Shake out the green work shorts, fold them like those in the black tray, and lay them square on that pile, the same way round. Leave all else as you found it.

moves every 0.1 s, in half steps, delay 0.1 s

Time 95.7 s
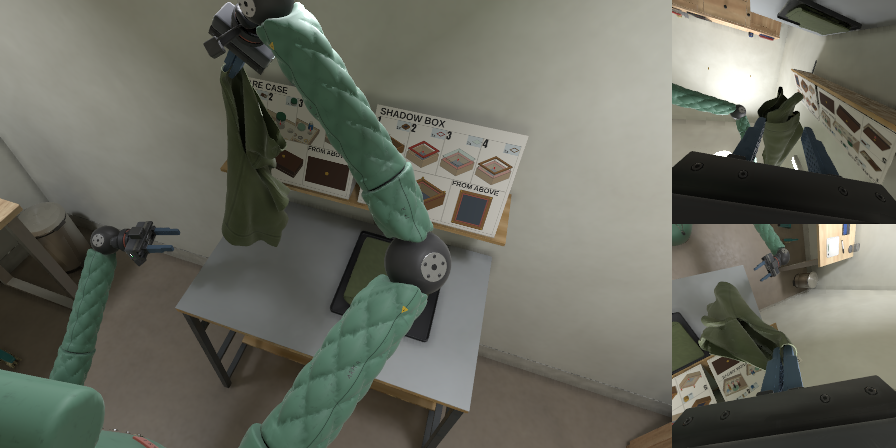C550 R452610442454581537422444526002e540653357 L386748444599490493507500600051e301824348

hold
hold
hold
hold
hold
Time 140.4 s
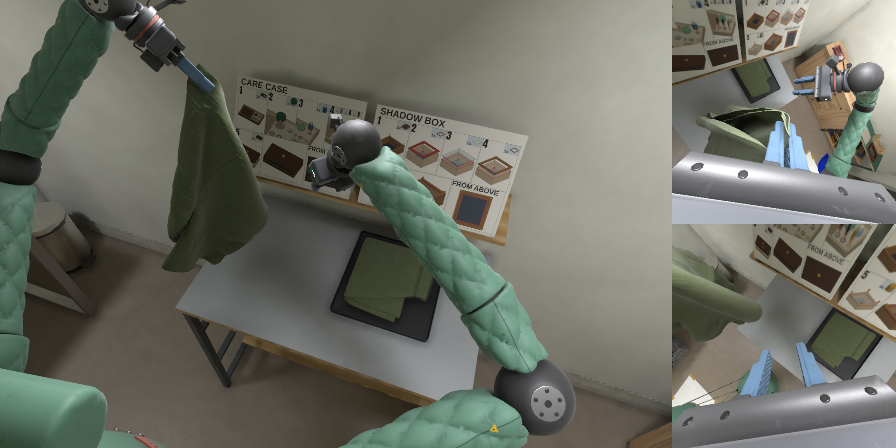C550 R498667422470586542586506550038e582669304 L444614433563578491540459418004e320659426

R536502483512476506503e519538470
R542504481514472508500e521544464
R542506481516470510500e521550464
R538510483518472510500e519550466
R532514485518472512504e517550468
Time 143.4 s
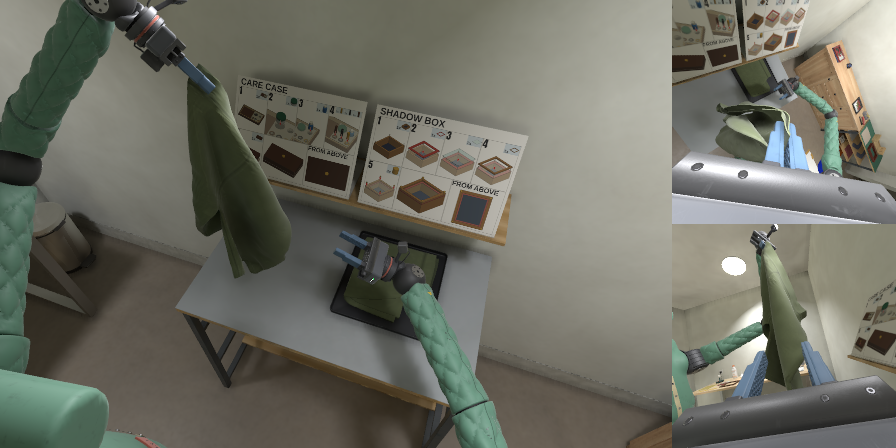C550 R506717419415454524526502597048e584749283 L444614433563578491540459418004e320659426

hold
hold
hold
hold
R496496500
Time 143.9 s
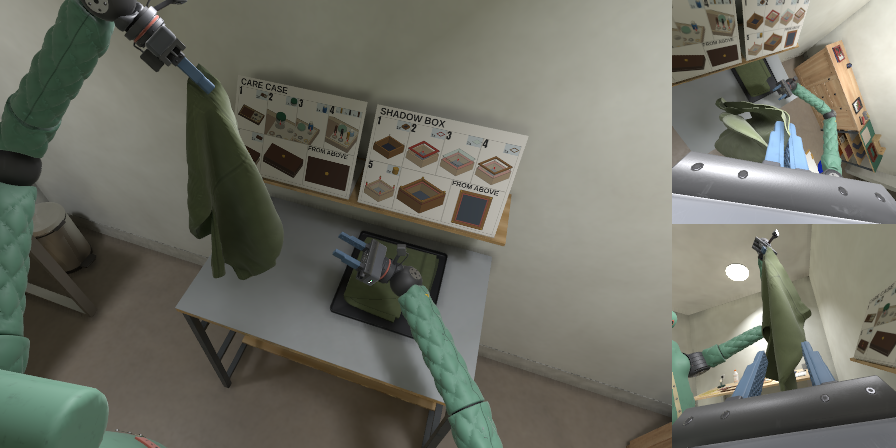C550 R505717419415453523526502597048e584750283 L444614433563578491540459418004e320659426

L496496498
hold
hold
hold
hold
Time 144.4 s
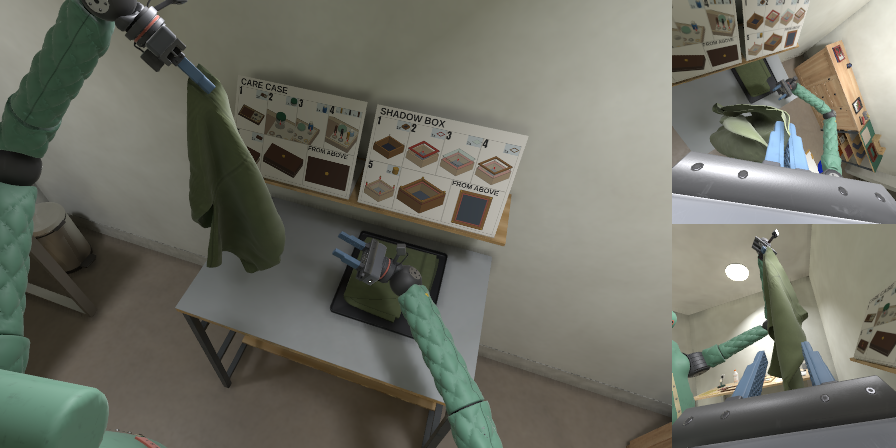C550 R505717419415453523525502597048e584750283 L444614433563578491540459418004e320659426

hold
hold
hold
hold
hold
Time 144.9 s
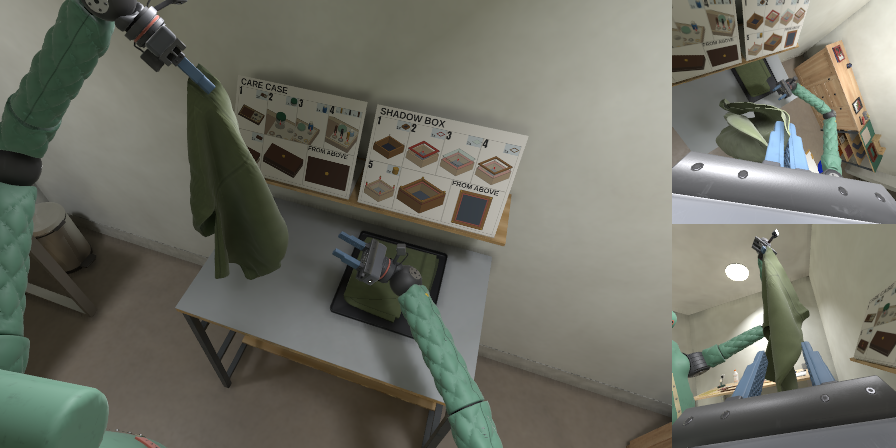C550 R505717419415453523526502597048e584750283 L444614433563578491540459418004e320659426

hold
hold
hold
hold
hold
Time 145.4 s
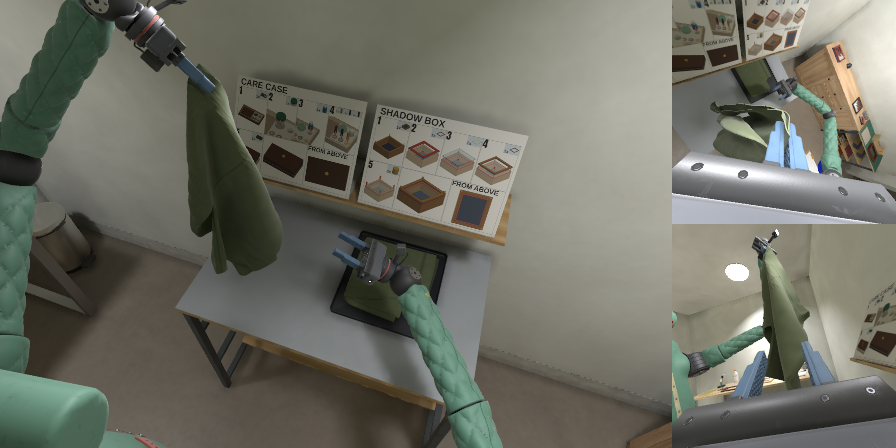C550 R505717419415453523526502597048e584750283 L444614433563578491540459418004e320659426

hold
hold
hold
hold
hold
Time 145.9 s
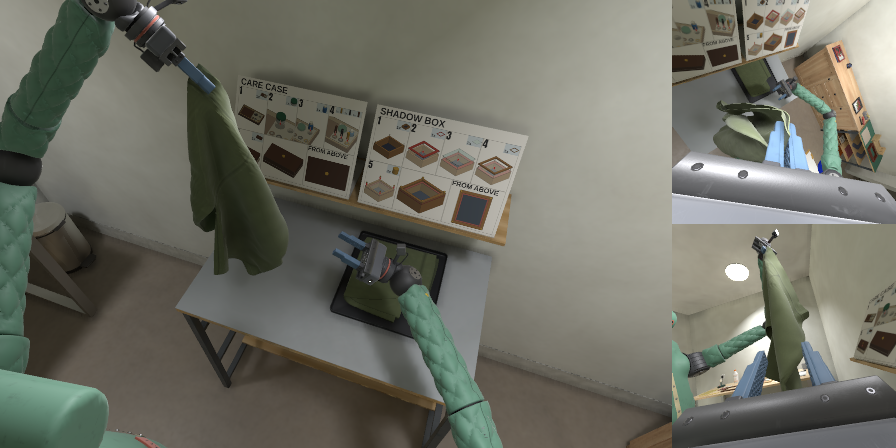C550 R505717419415453523526502597048e584750283 L444614433563578491540459418004e320659426

hold
hold
hold
hold
hold
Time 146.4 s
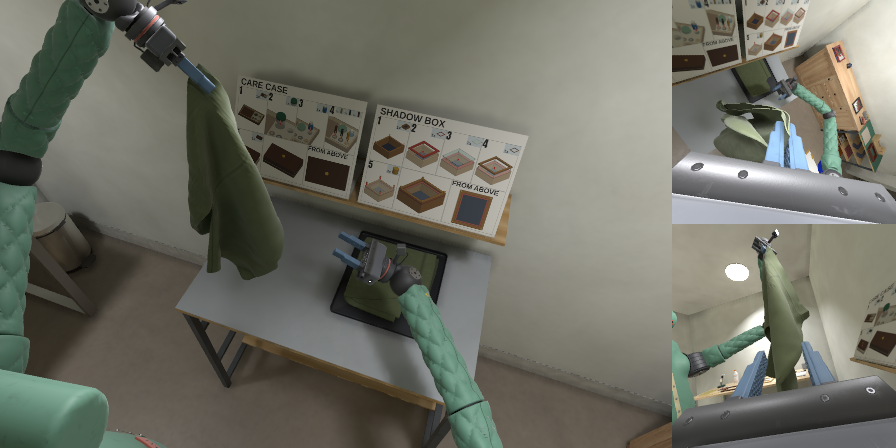C550 R505717419415453523526502597048e584750283 L444614433563578491540459418004e320659426

hold
hold
hold
hold
hold
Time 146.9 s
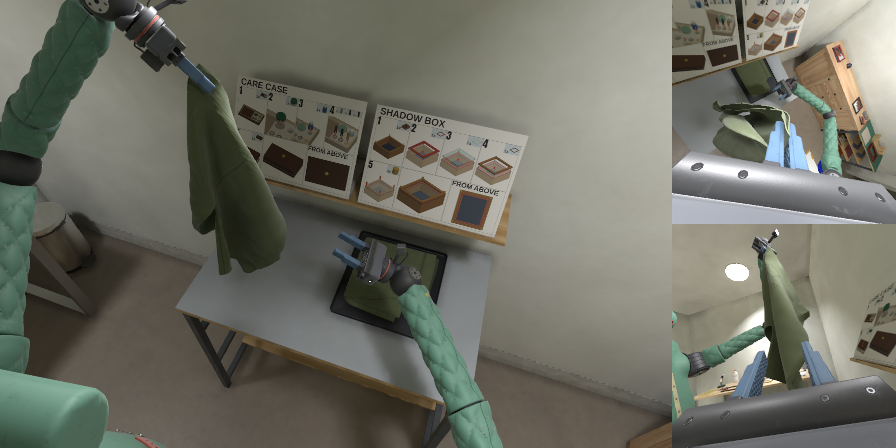C550 R505717419415453523526502597048e584750283 L444614433563578491540459418004e320659426

hold
hold
hold
hold
hold
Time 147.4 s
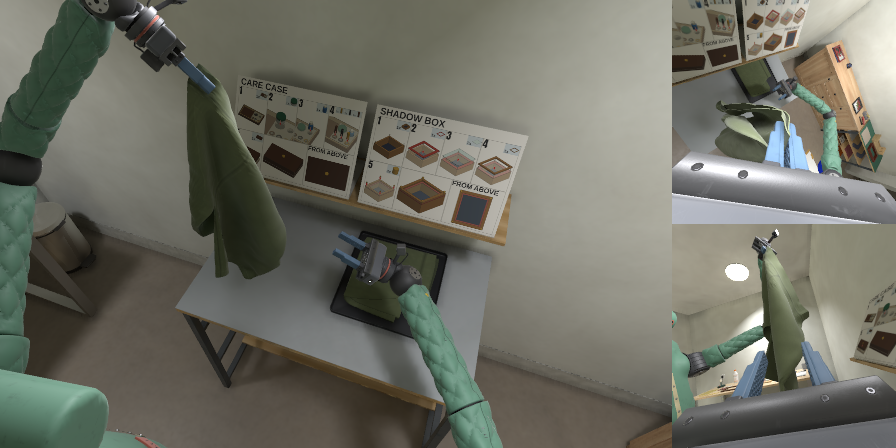C550 R505717419415453523526502597048e584750283 L444614433563578491540459418004e320659426

hold
hold
hold
hold
hold
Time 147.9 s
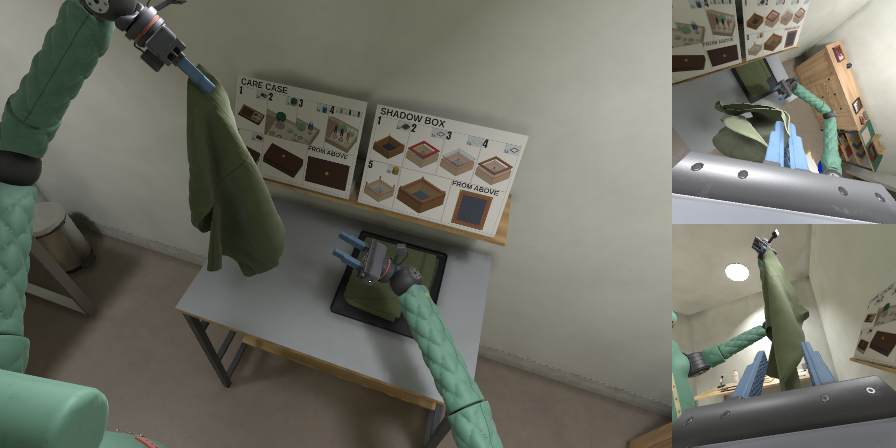C550 R505717419415453523526502597048e584750283 L444614433563578491540459418004e320659426

hold
hold
hold
hold
hold
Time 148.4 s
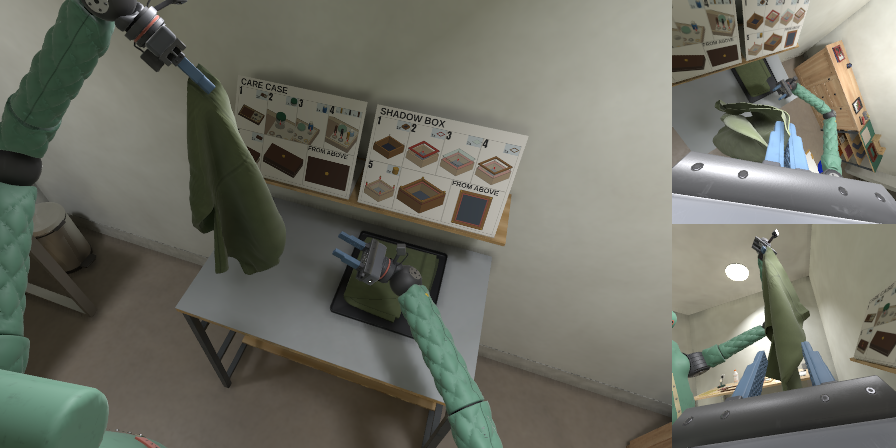C550 R505717419415453523525502597048e584750283 L444614433563578491540459418004e320659426

hold
hold
hold
hold
hold
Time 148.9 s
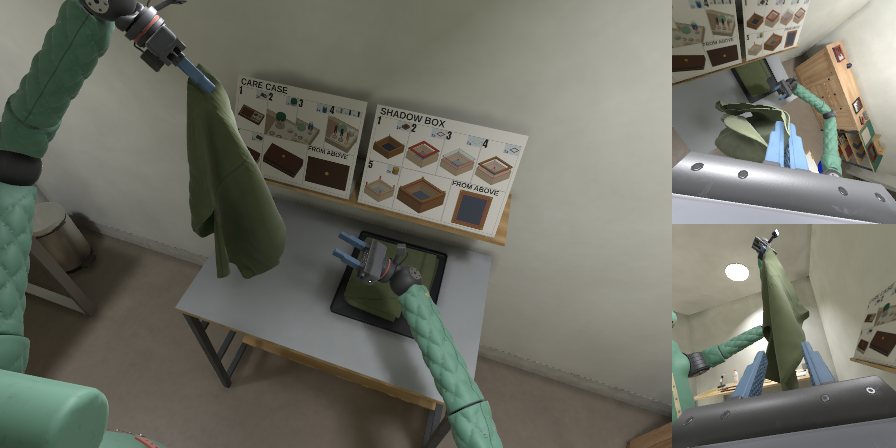C550 R505717419415453523526502597048e584750283 L444614433563578491540459418004e320659426

hold
hold
hold
hold
hold
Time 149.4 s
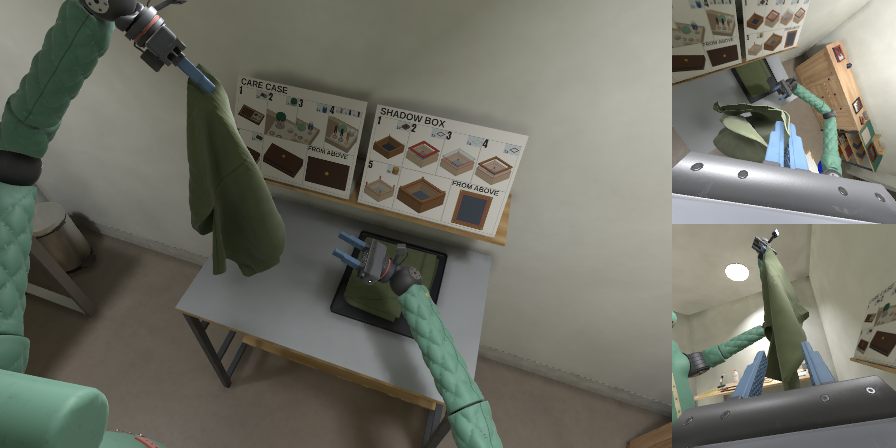C550 R505717419415453523526502597048e584750283 L444614433563578491540459418004e320659426

hold
hold
hold
hold
hold
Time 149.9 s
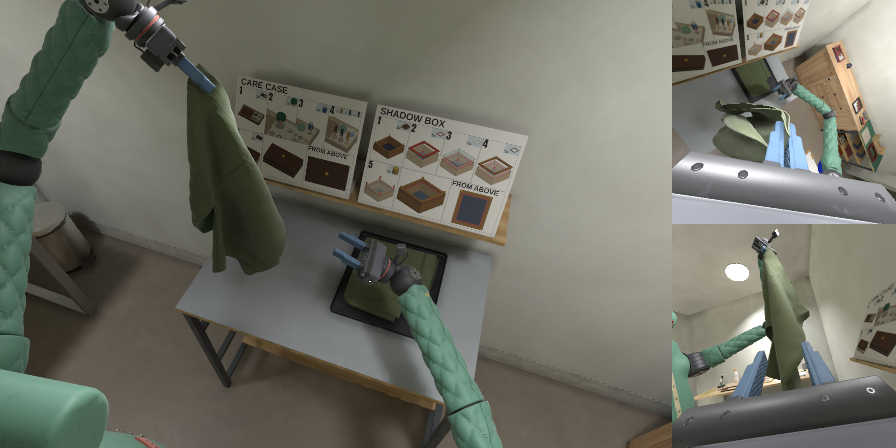C550 R505717419415453523526502597048e584750283 L444614433563578491540459418004e320659426

hold
hold
hold
hold
hold
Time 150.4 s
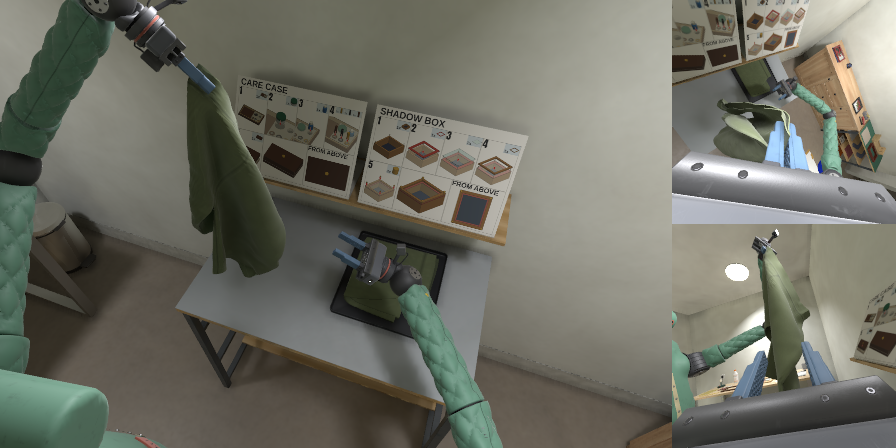C550 R505717419415453523526502597048e584750283 L444614433563578491540459418004e320659426

hold
hold
hold
hold
hold
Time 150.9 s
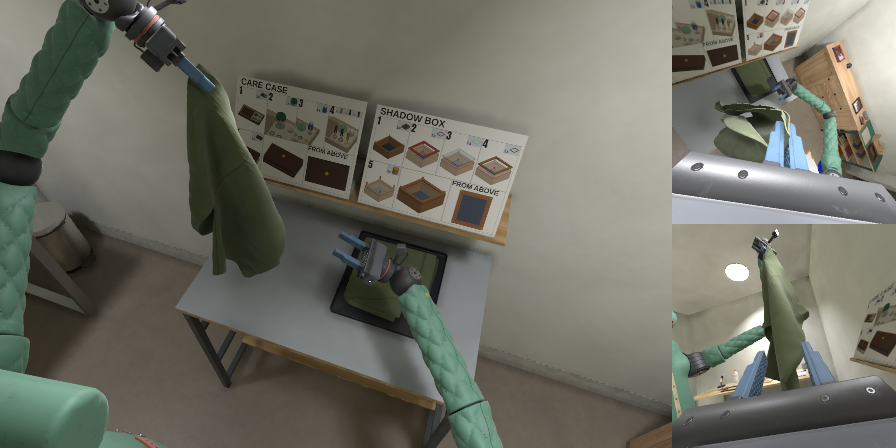C550 R505717419415453523525502597048e584750283 L444614433563578491540459418004e320659426

hold
hold
hold
hold
hold
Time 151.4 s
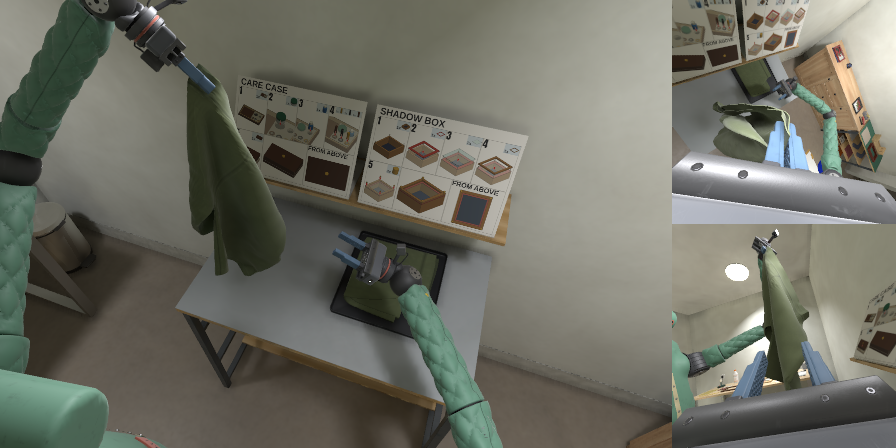C550 R505717419415453523526502597048e584750283 L444614433563578491540459418004e320659426

hold
hold
hold
hold
hold
hold
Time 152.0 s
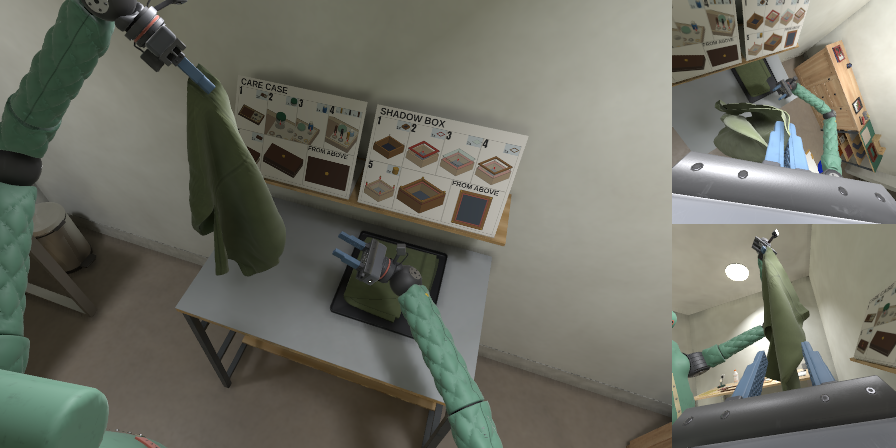C550 R505717419415453523526502597048e584750283 L444614433563578491540459418004e320659426

hold
hold
hold
hold
hold
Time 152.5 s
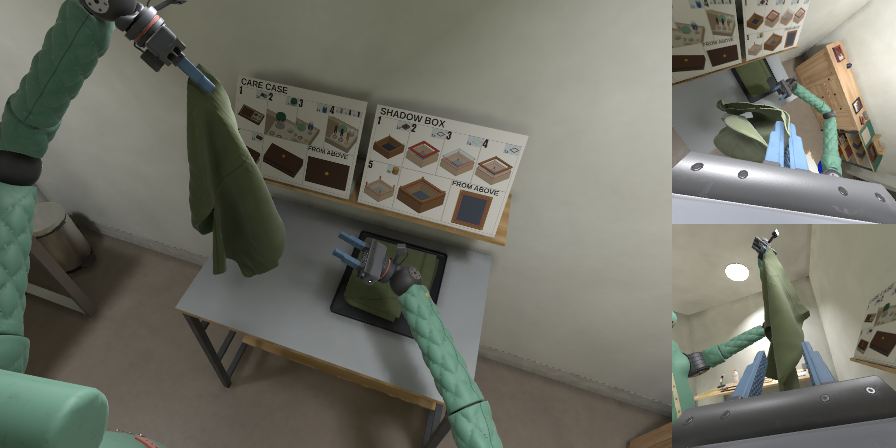C550 R505717419415453523526502597048e584750283 L444614433563578491540459418004e320659426

hold
hold
hold
hold
hold
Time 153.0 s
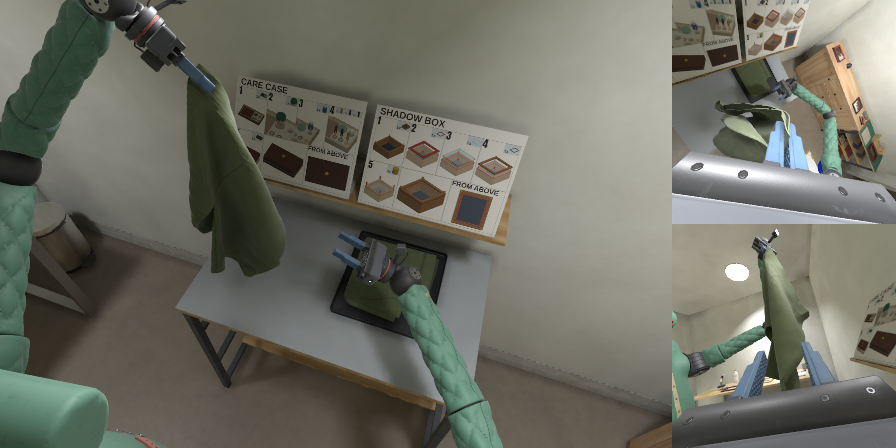C550 R505717419415453523525502597048e584750283 L444614433563578491540459418004e320659426

hold
hold
hold
hold
hold
